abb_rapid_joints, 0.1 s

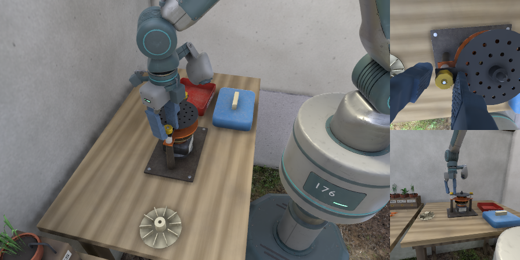R joints 54 27 103 -4 52 -139, 326 -433 169, -7 1 -100, -100 4 7, 34. Torso joints 163. Base. Camera 711 -124 620, -61 -38 -69, -52 85 0
MoveAbsJ [54.2,27.4,103.0,-3.9,52.2,-139.3], vmax, fine, tool0;
g_MoveTo 33.8;
Set_torso [162.9];
Set_base [0.0,0.0,0.0];

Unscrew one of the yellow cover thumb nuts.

MoveAbsJ [54.3,27.4,102.8,-1.8,53.5,-111.7], vmax, fine, tool0;
Set_base [0.0,-0.1,0.0];
